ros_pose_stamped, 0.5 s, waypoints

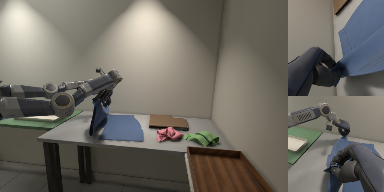R 612 -36 1027, -49 41 -77, 64 77 0, 0, tips 15 44 122, 23 58 126, 4 57 126, -12 50 122, -28 52 109. L 794 264 880, 10 24 -97, -92 39 0, 0, tips 17 -46 121, 16 -62 126, 4 -58 125, -12 -53 122, -28 -54 109. Base. Camera 251 -1024 1259, 58 79 -21, 80 -59 2
right_pose: {position: {x: 0.6116, y: -0.0362, z: 1.0273}, orientation: {x: -0.320, y: -0.884, z: -0.115, w: 0.321}}
right_gripper: {position: 0.0000}
right_thumb: {thumb_x: 0.0148, thumb_y: 0.0440, thumb_z: 0.1223}
right_index: {index_x: 0.0235, index_y: 0.0578, index_z: 0.1262}
right_middle: {middle_x: 0.0039, middle_y: 0.0566, middle_z: 0.1256}
right_ring: {ring_x: -0.0124, ring_y: 0.0503, ring_z: 0.1220}
right_little: {little_x: -0.0281, little_y: 0.0517, little_z: 0.1094}
left_pose: {position: {x: 0.7937, y: 0.2639, z: 0.8804}, orientation: {x: -0.547, y: 0.827, z: 0.073, w: 0.107}}
left_gripper: {position: 0.0000}
left_thumb: {thumb_x: 0.0169, thumb_y: -0.0459, thumb_z: 0.1213}
left_index: {index_x: 0.0157, index_y: -0.0622, index_z: 0.1260}
left_middle: {middle_x: 0.0039, middle_y: -0.0579, middle_z: 0.1252}
left_ring: {ring_x: -0.0125, ring_y: -0.0530, ring_z: 0.1221}
left_little: {little_x: -0.0276, little_y: -0.0541, little_z: 0.1094}
base: {forward: 0.0000, left: 0.0000, turn_left: 0.000}

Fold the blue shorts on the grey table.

right_pose: {position: {x: 0.6166, y: -0.0421, z: 1.0244}, orientation: {x: -0.320, y: -0.883, z: -0.116, w: 0.324}}
right_thumb: {thumb_x: 0.0195, thumb_y: 0.0735, thumb_z: 0.1059}
right_index: {index_x: 0.0197, index_y: 0.0359, index_z: 0.1160}
right_middle: {middle_x: 0.0047, middle_y: 0.0449, middle_z: 0.1202}
right_ring: {ring_x: -0.0123, ring_y: 0.0507, ring_z: 0.1219}
right_little: {little_x: -0.0280, little_y: 0.0521, little_z: 0.1094}
left_pose: {position: {x: 0.7999, y: 0.2590, z: 0.8790}, orientation: {x: -0.546, y: 0.827, z: 0.078, w: 0.107}}
left_thumb: {thumb_x: 0.0196, thumb_y: -0.0720, thumb_z: 0.1063}
left_index: {index_x: 0.0197, index_y: -0.0378, index_z: 0.1164}
left_middle: {middle_x: 0.0046, middle_y: -0.0483, middle_z: 0.1206}
left_ring: {ring_x: -0.0125, ring_y: -0.0528, ring_z: 0.1221}
left_little: {little_x: -0.0275, little_y: -0.0546, little_z: 0.1094}
base: {forward: 0.0812, left: -0.0731, turn_left: 0.001}
